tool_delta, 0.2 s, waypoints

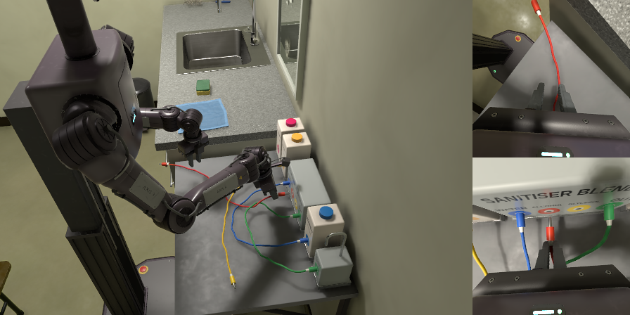R 91 999 901, 33 94 5, 13 1 -99, 6. L -206 970 1061, -7 99 8, 73 0 68, 26. Base. Camera 1057, -3 67 74, 100 5 0

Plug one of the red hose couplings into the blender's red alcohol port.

R506501501501499497494 L500500500500500500500 B500500500
